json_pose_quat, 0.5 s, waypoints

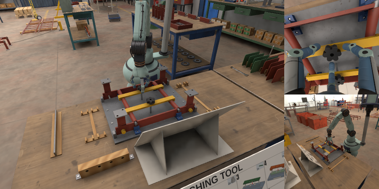R 328 -169 110, 0 0 -100, 66 76 0, 68, tips 0 -42 147, 36 21 147, -36 22 146. Base. Camera 1143 -460 676, -76 28 -58, 37 93 -4
{"arm": {"position": [0.328, -0.169, 0.110], "rotation": [0.001, -0.350, -0.937, -0.001], "gripper": 0.068, "thumb": [0.000, -0.042, 0.147], "index": [0.036, 0.021, 0.147], "middle": [-0.036, 0.022, 0.146]}, "base": [0.000, 0.000, 0.000]}

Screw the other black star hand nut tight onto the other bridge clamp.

{"arm": {"position": [0.327, -0.168, 0.109], "rotation": [0.001, -0.297, -0.955, -0.001], "gripper": 0.053, "thumb": [0.000, -0.032, 0.147], "index": [0.029, 0.017, 0.147], "middle": [-0.030, 0.018, 0.146]}}
